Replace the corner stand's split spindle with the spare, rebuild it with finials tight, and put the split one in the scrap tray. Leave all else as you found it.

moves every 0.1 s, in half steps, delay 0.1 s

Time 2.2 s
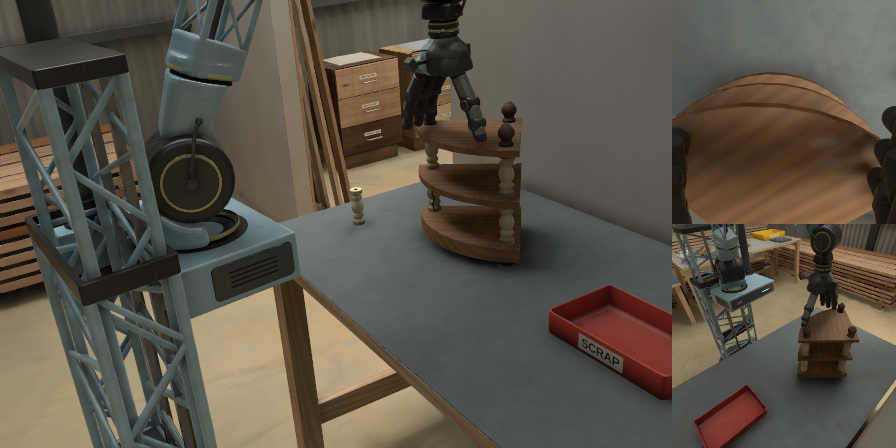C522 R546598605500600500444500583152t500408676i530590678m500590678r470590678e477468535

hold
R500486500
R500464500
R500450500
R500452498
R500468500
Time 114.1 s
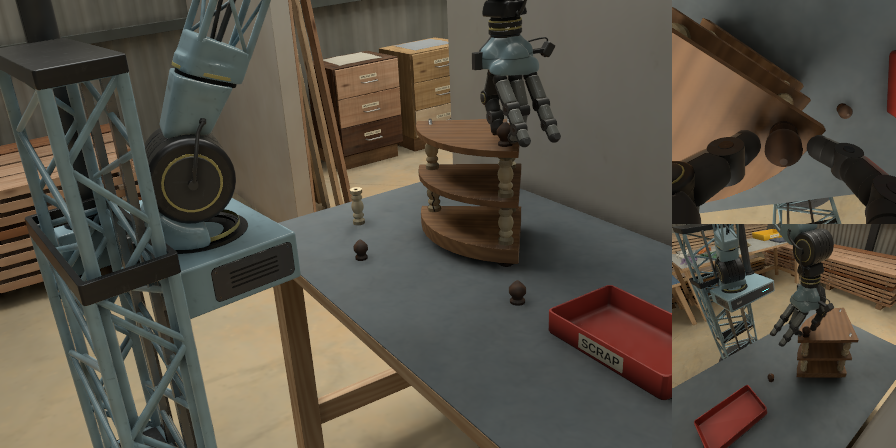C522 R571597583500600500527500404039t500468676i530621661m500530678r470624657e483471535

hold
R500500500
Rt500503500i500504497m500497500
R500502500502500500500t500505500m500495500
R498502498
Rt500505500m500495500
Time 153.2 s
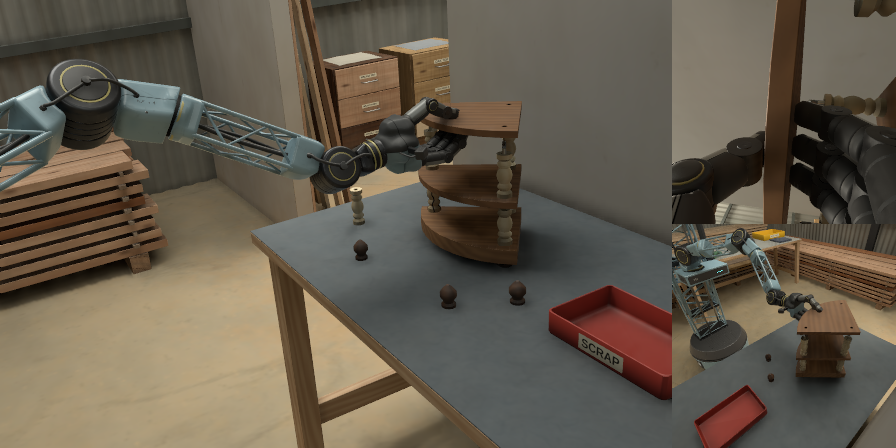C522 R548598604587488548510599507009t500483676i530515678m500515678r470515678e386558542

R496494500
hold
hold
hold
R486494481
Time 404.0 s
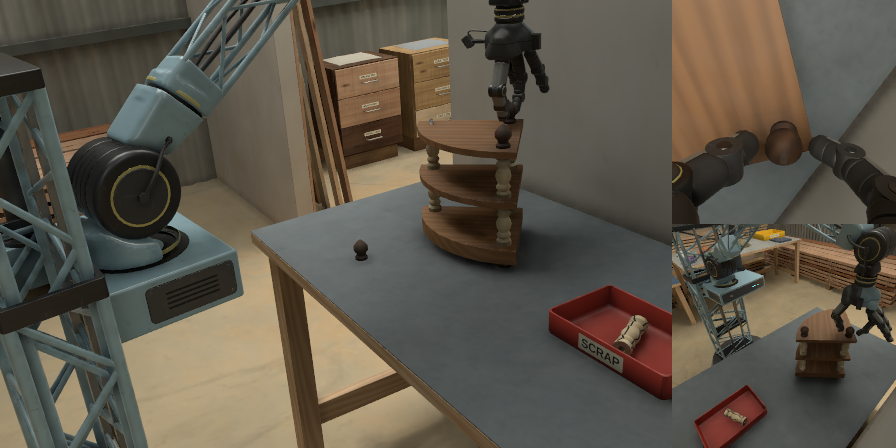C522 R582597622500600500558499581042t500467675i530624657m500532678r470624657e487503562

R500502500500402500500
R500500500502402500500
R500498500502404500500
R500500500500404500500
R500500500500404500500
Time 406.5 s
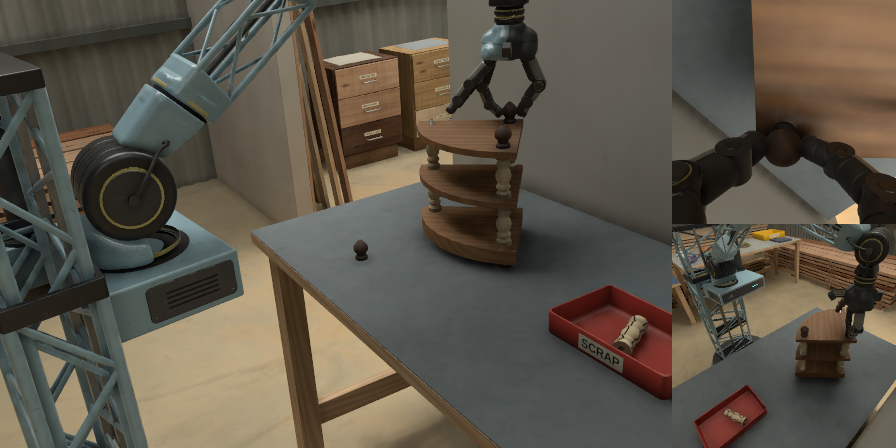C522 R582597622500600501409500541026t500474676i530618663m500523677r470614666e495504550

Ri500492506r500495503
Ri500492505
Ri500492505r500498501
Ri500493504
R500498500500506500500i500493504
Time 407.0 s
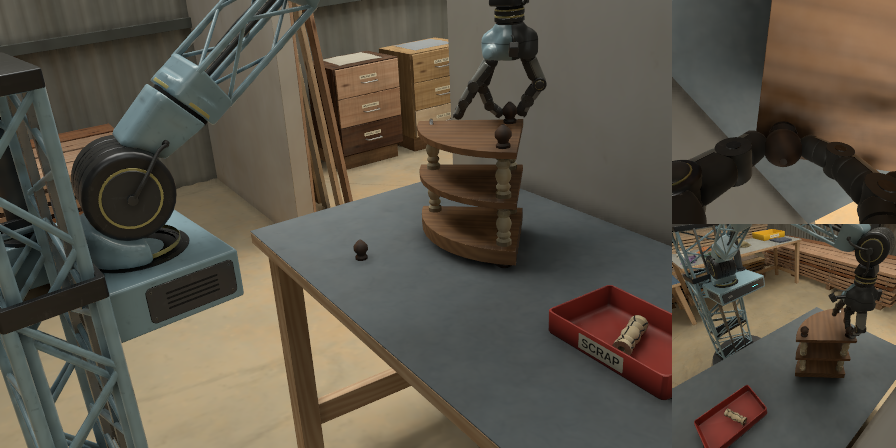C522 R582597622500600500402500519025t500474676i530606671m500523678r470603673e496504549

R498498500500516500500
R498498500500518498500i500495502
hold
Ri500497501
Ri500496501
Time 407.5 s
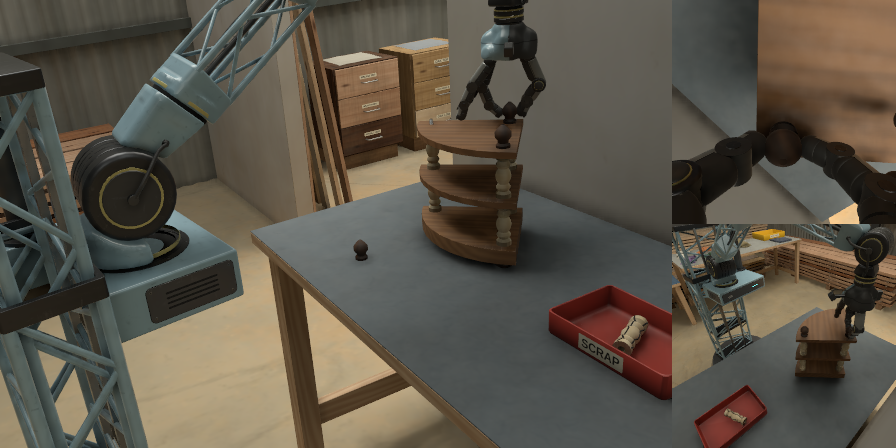C522 R582597622501600501404501528025t500474676i530597675m500523678r470603673e495503550

hold
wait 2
R500498500500524500500
R500498500500546500500
R500498502500558500500
R500498500500560500500
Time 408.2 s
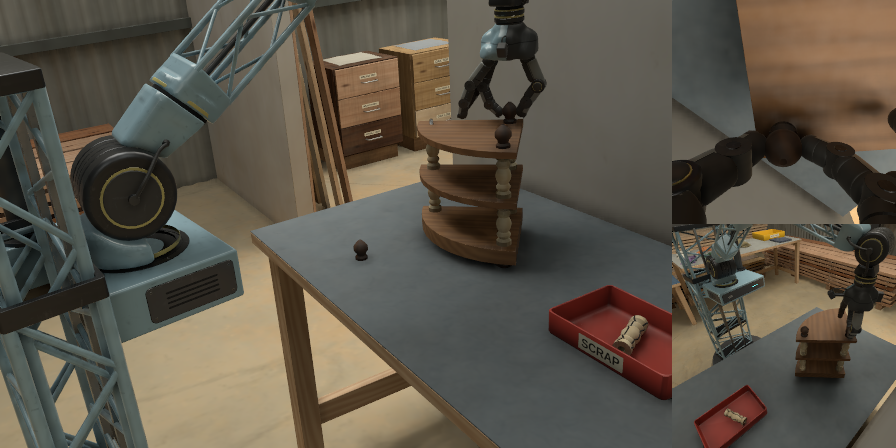C522 R582597622500600501412500547025t500474676i530594676m500523678r470603673e495503551

R500498500500560500500
R500498500500558500500
R500498500500558500500
R500498500498560500500
R500498500498560500500
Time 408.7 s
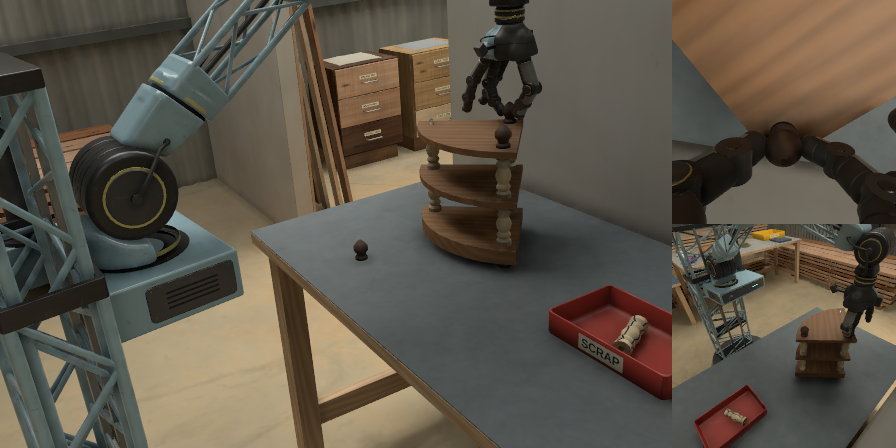C522 R582597622500600501446499584025t500474676i530594676m500523678r470603673e492503554

R500498500500558500500
R500498500500558498500
R500498500500558498500
R500498500498558500500
R500498500500558500500
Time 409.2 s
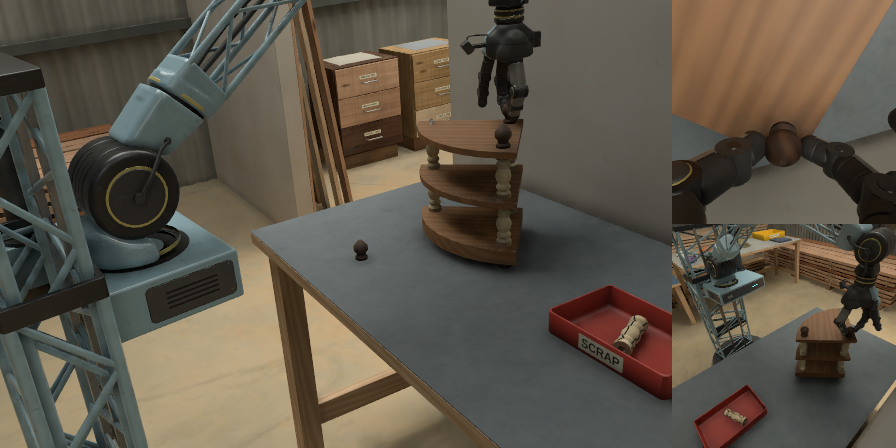C522 R582597623500600501495499600025t500474676i530594676m500523678r470603673e490503558

R500498500500560500500
R500498500500560500500
R500498500498558500500
R500498500498558500500
R500498500500558500500
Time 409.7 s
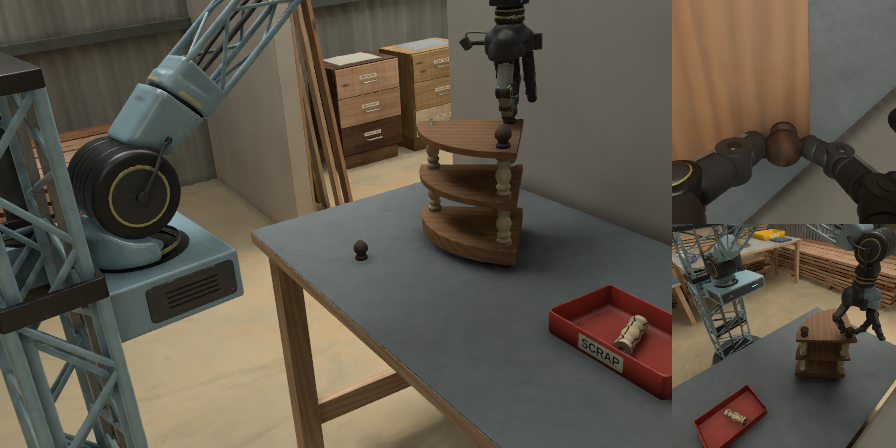C522 R582597623500600500540500591025t500474676i530594676m500523678r470603673e488503561

R500498498500558500500
R498498498500558500500
R498498500500560500500
R498498500500560500500
R500498500498558500500e488506521
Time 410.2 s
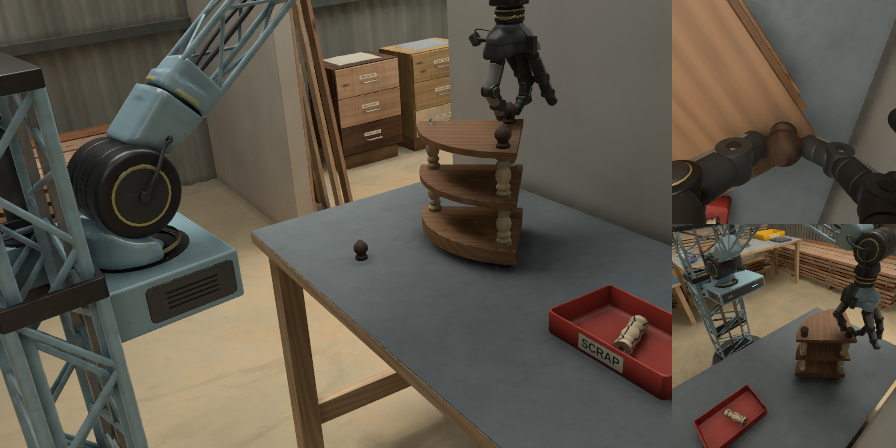C522 R582597623500600501583499555025t500474676i530594676m500523678r470603673e485503564

R500498500498558500500
R498498500500560500500
R498498498500560500500
R498498498500560500500
R500500498500560500500
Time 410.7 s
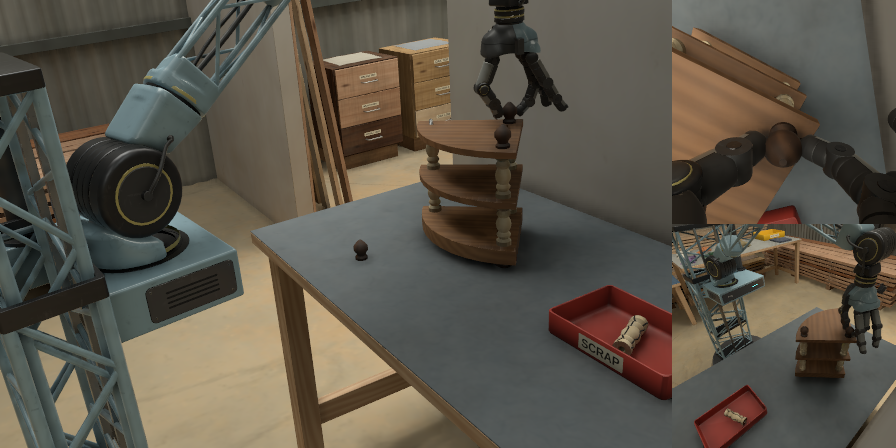C522 R582597623500600501600500507025t500475675i530594676m500523678r470603673e483504568

R500500500500556500500
R500500500500544502500
R500498500500486500500
Rm500468485
hold
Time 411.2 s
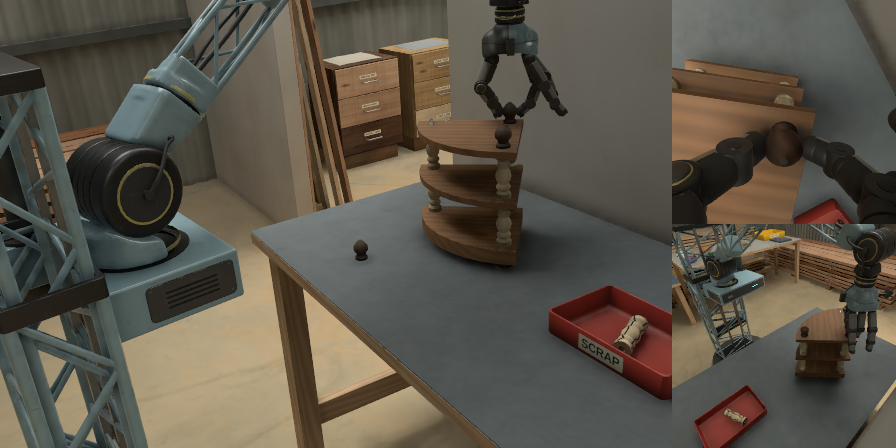C522 R582597623500600501599500487025t500475675i530594676m500523678r470603673e482505570

hold
hold
Rt500513495m500480492r500503498
Rt500502499m500496499r500501500
Rt500499500m500501500
hold
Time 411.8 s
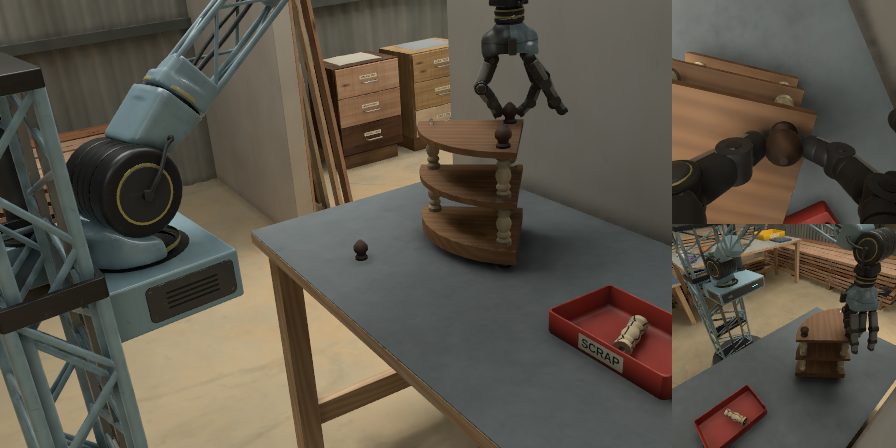C522 R582597623501600501599499488027t500474676i530594676m500524678r470603674e482504570

R500500500t500499500
Rm500500499
Rt500496500i500504498m500504500r500501499
Rt500491500i500516492m500509500r500511493
Rt500491500i500519490m500509500r500513491
Rt500494500i500521487m500505500r500516488
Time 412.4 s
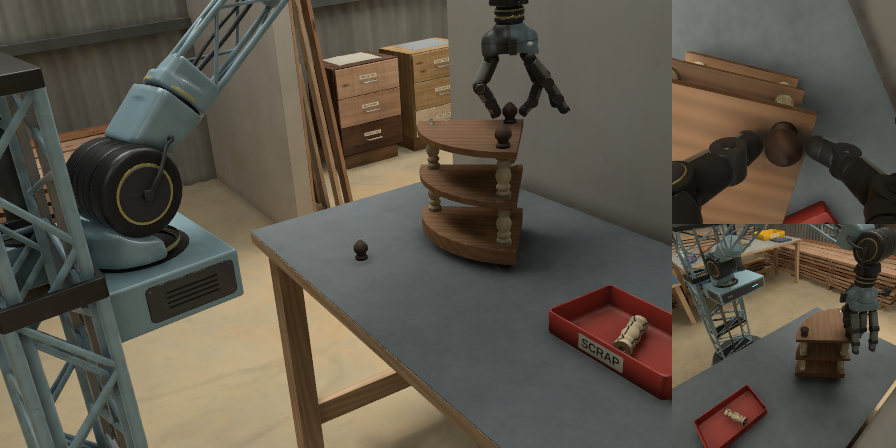C522 R582597623501600501599500488040t500468676i530603672m500530678r470609669e482505570

Rt500498500i500516489
R498486500i500511492r500509493
R498464500i500506495r500508493
R496442498500492500500t500502500m500498500r500505495
R490436497500478500500t500505499i500499500m500493499r500501499
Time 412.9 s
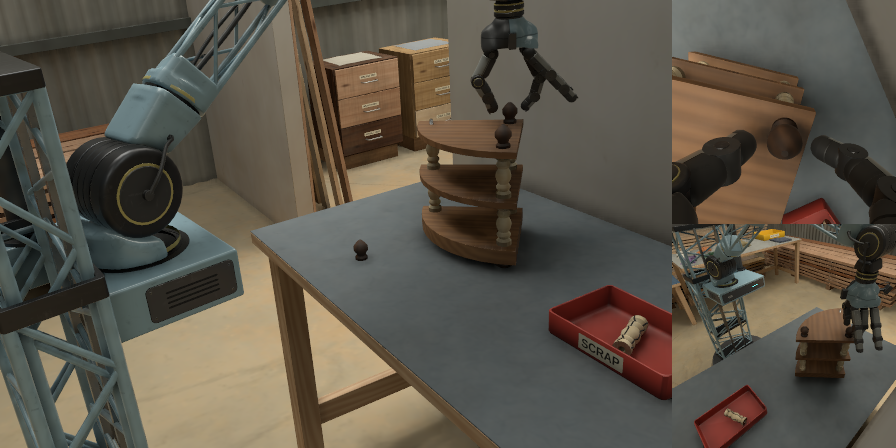C522 R582595623501600501599500488046t500464676i530624658m500534678r470622660e481504569

R463450492500468500500t500502500i500502498m500498500r500501499
R422474484500466500500t500499500i500505496m500501500
R391492477500466500500t500498501i500505496
R379498476500466502500t500499500
R381500476498466502500
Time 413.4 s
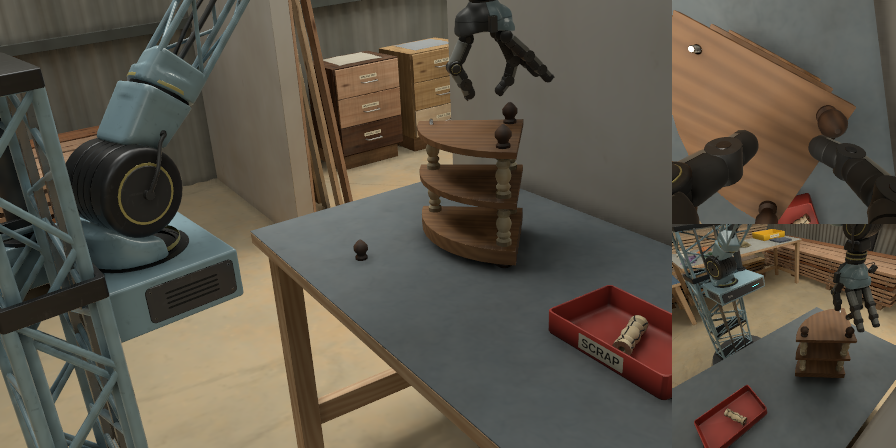C522 R569585620501600501599499513043t500466676i530624658m500532678r470624657e471491563

R383500478498468502500
R383498476498468500500
R383498476500466502500i500502498
R383500474500466502500
R383504476498466502500
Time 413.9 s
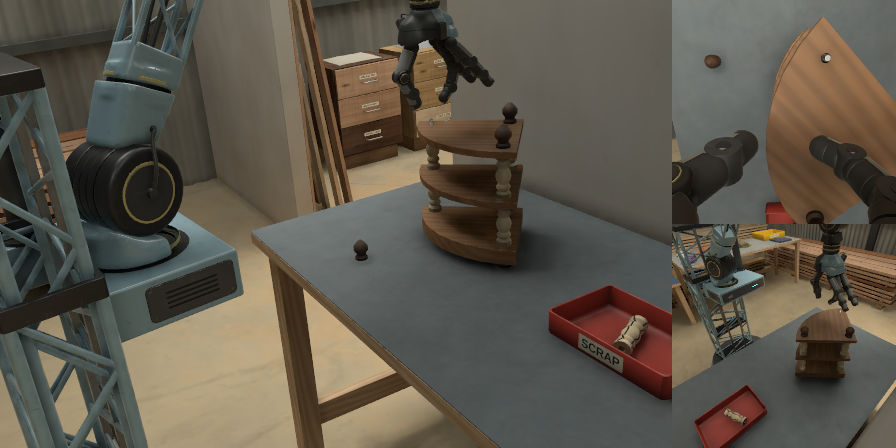C522 R536585613501600501590499544044t500466676i530623658m500532678r470624657e452474550

R385516478498466500500
R387528479498466502500
R395546478498468502500
R408564481500472502500
R422584484500474502500
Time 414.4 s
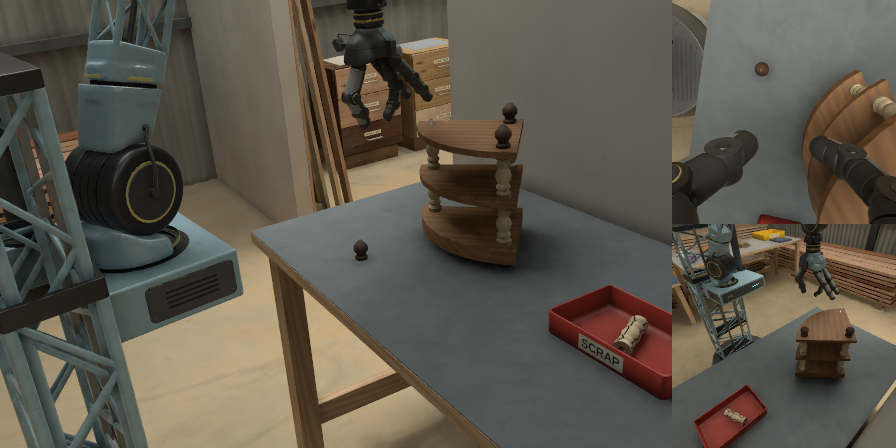C522 R508592608501600501573499568044t500466676i530623659m500532678r470624657e438466539

R440598488500478502500
R461610492498484500500
R478616496500488500500e528526555
R488618497500492500500
R496618498500494500500
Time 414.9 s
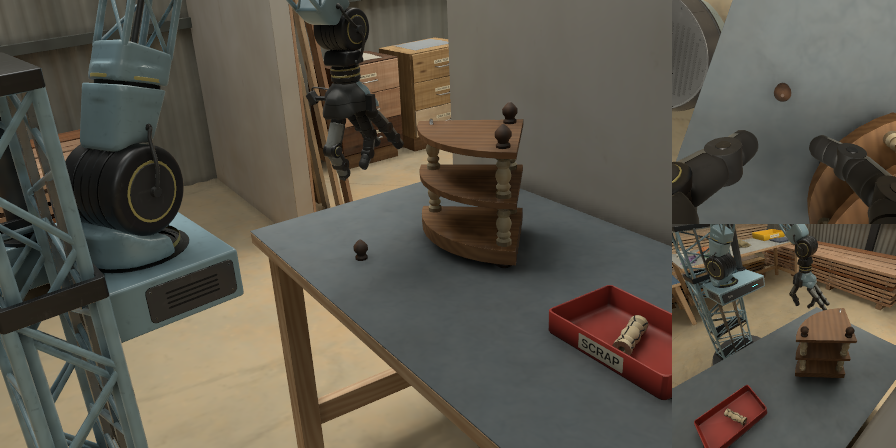C522 R497619606500600500562500579044t500466676i530623659m500532678r470624657e439468544

R500616498500494500500
R502612500502494500500
R500594500502496500500
R500570500
R500542498
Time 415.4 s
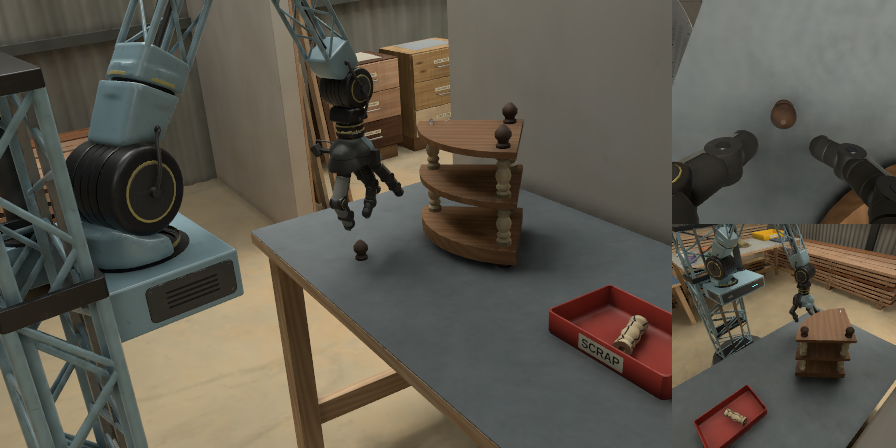C522 R497644606500600500558500581044t500466676i530623659m500532678r470624657e452479560

hold
R500504500500498500500
hold
R500500500
R500502498
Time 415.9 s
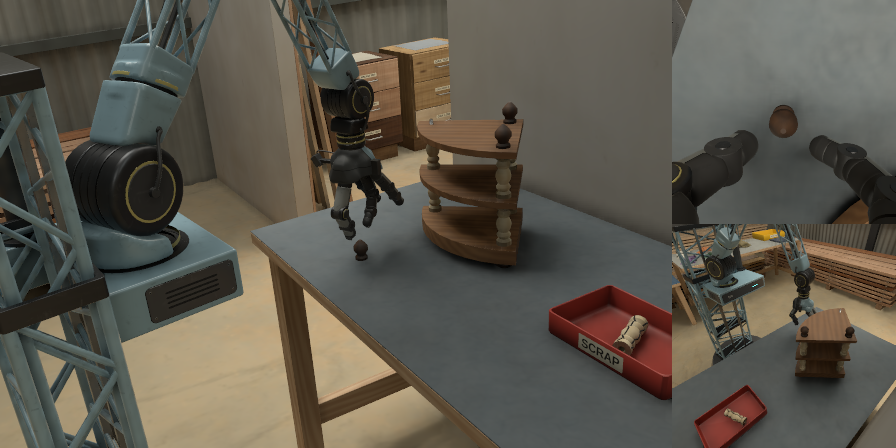C522 R497650606500600500558500582044t500466676i530623659m500532678r470624657e455482563

R500514500
R500532500500502500500t500501500i500502498m500499500
R500546500t500502500m500498500
R500552498t500507499i500499500m500489498r500496503
R500546500t500501500i500502498m500500501r500500499
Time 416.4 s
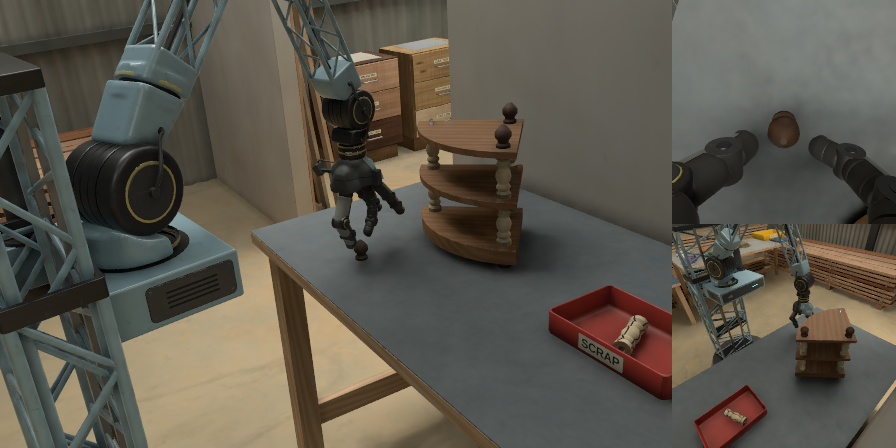C522 R496655606500600500558500581042t500466676i530622659m500532678r470624657e457485566

R500536500t500506499i500501499m500493499r500498502
R500518500t500500501i500505495m500501501r500503498
Rt500504500m500497500
Rt500504501m500497501
hold
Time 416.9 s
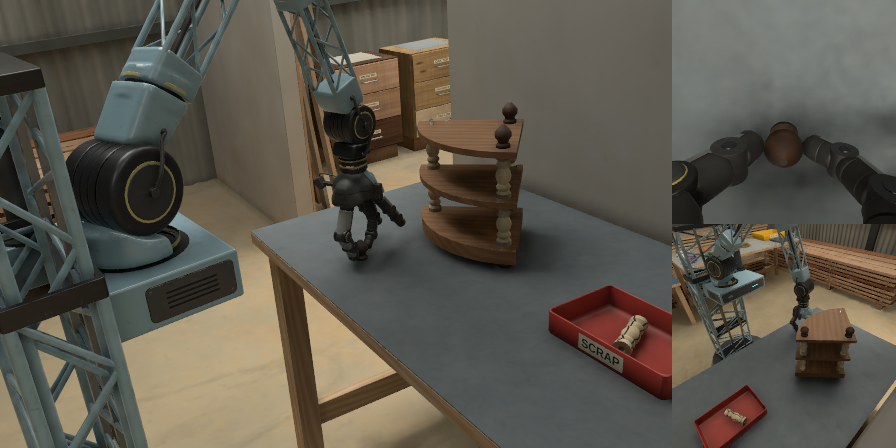C522 R496663606500600500558500581033t500470676i530619662m500526678r470624657e461490570

Rt500505500m500496500
Rt500505498i500505496m500492497r500499501
Rt500512496i500501499m500481493r500496504
Rt500518493i500497502m500471488r500492507
Ri500493506m500472488r500491507
Rt500519493i500493505m500471488r500492506
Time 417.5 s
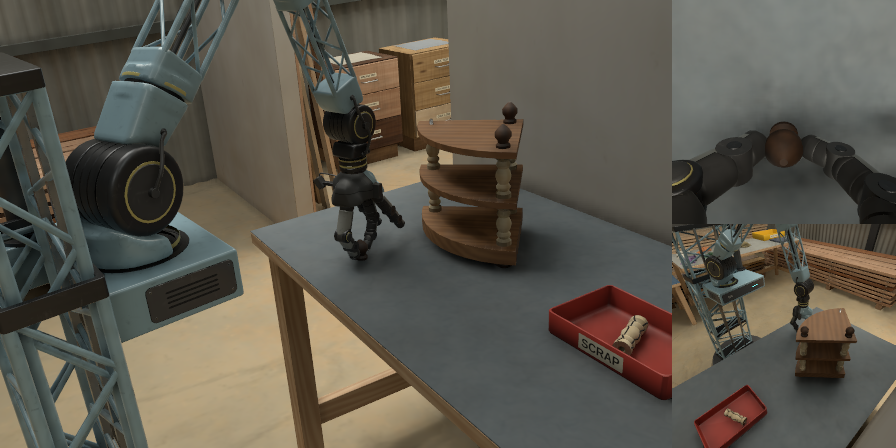C522 R496663606500600500558500581025t500474676i530617663m500523678r470621660e461490570

Ri500496503r500492506
R500486500i500497502r500492505
R500464500i500495503r500492505
R504432500502490500500i500497502r500493504
R508406499500472500500i500497502r500493504
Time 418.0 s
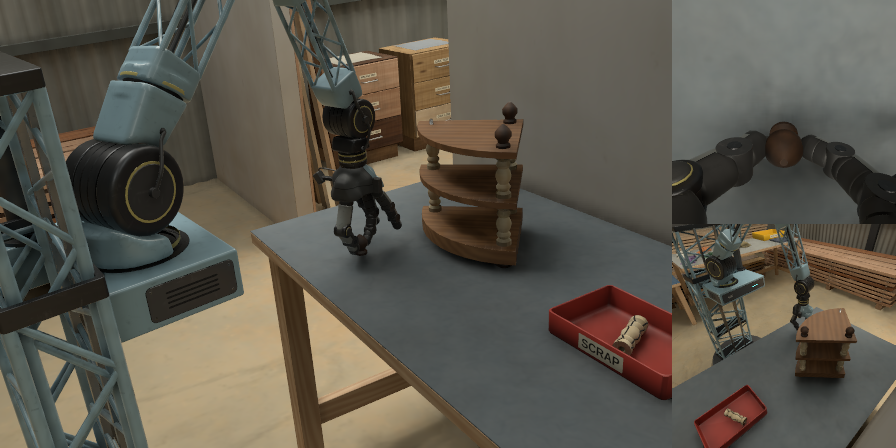C522 R496660606500600500558500581025t500475675i530609670m500523678r470607670e460488568

R514390501500448500500i500497502r500493504
R517386504500426500500i500498501r500494503
R522390504500412500500
R526392503500406500500e487464429
R527396505498406500500t500518493i500498501r500497501
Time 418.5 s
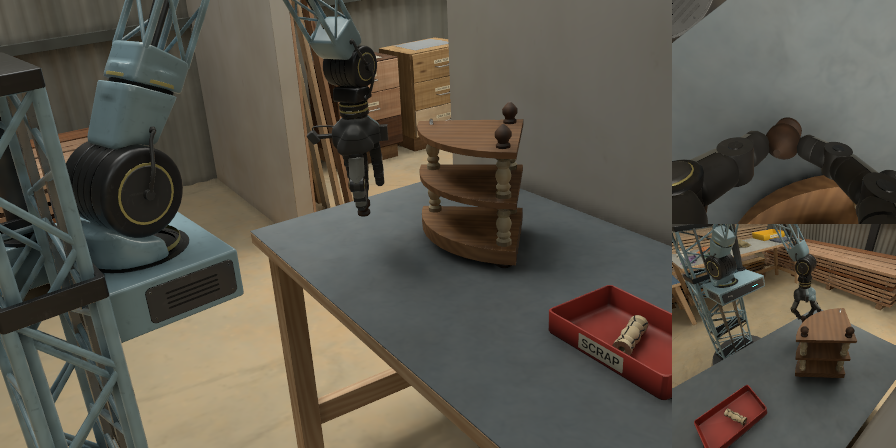C522 R500631607501600501506499600021t500476675i530605672m500520677r470598675e454475550

R529400511498408500500i500497501m500475490r500497501
R534408515498408502500t500516494i500497502m500477490r500497501
R540416522500408502500i500497502
R545422528500408500500i500496502m500478491
R550428533500408500500i500499500
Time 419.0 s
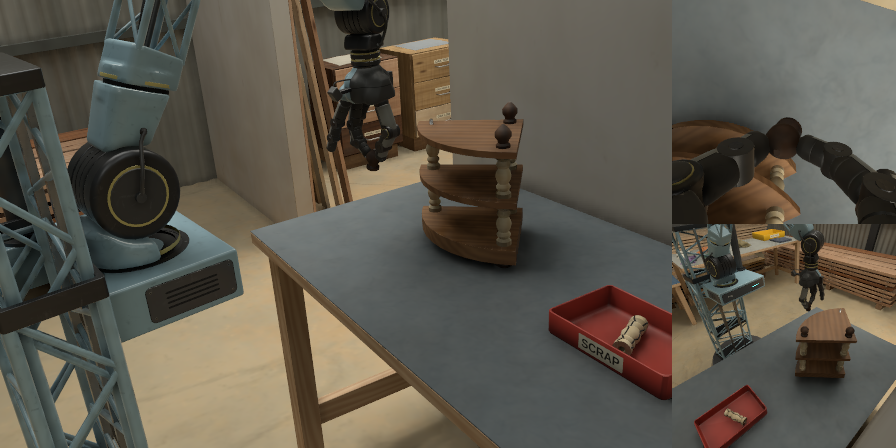C522 R509607610500600501431500573021t500476675i530601674m500520677r470595676e452469537

R554436539500408500500
R561444544500408500500t500515495i500499500
R565450550500408500500
R570454555500408500500i500496502
R572458559500410500500
